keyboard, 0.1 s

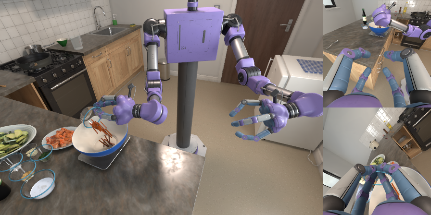R -302 451 594, -97 6 24, 4 100 -8, 2, tips 0 -11 178, 11 -1 178, 0 11 179, -10 2 179. L 292 486 506, -94 34 2, -22 -67 71, 61, tips 0 40 179, 40 1 178, 0 -40 179, -40 0 178. Camera 1579, -2 61 79, 100 4 0

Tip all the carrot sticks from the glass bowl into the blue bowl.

R> d6 r4 s2 i3 e1 j3 x2
